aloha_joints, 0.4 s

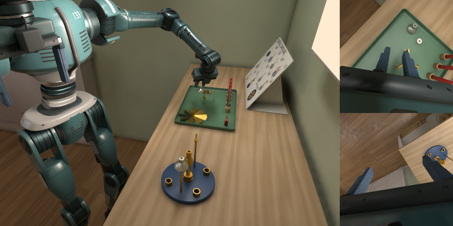R joints 129 56 -100 115 -61 101 -120, 361 -229 404, 0 0 -100, 0 100 0, 110. L joints 77 71 -102 89 72 -99 -22, 339 532 107, -43 41 -81, 68 74 1, 28. Torso joints 494. Base. Camera 815 -423 598, -48 70 -53, 83 56 -1
[1.350, 1.247, -1.784, 1.552, 1.250, -1.729, -0.376, 0.25, 2.247, 0.974, -1.746, 2.009, -1.064, 1.759, -2.091, 1.00, 0.494, 0.000, 0.000, 0.000]

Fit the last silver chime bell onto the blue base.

[1.266, 1.284, -1.743, 1.169, 1.404, -1.662, -0.425, 0.25, 2.247, 0.974, -1.747, 2.009, -1.064, 1.760, -2.091, 1.00, 0.494, 0.000, 0.000, 0.000]
